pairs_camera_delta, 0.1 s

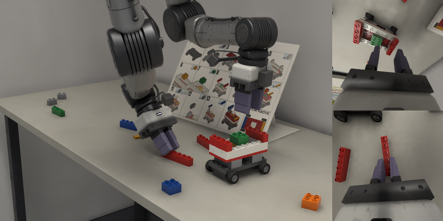R 8 96 1255, 48 85 -22, -70 21 -69, 14. L 195 -12 1158, -5 94 33, 67 -21 71, 38. Base. Camera 488, 0 -96 -29

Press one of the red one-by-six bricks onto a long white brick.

R: position x=+0 y=+0 z=+0 grip=-14 | L: position x=-8 y=-21 z=+7 rotation rx=+2.4 ry=-14.5 rz=-1.3 | base forward=+0 left=+0 turn_left=+0.0
